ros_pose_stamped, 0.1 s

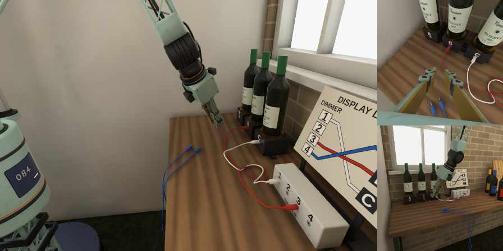R 872 132 118, 38 34 -86, 43 -89 -16, 28. Camera 724 -607 466, 4 90 -44, 100 -7 -6
pose: {position: {x: 0.8719, y: 0.1321, z: 0.1181}, orientation: {x: -0.945, y: -0.196, z: -0.226, w: 0.134}}
gripper: {position: 0.0278}

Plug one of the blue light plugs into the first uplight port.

pose: {position: {x: 0.8248, y: 0.1114, z: 0.1127}, orientation: {x: -0.927, y: -0.282, z: -0.209, w: 0.130}}
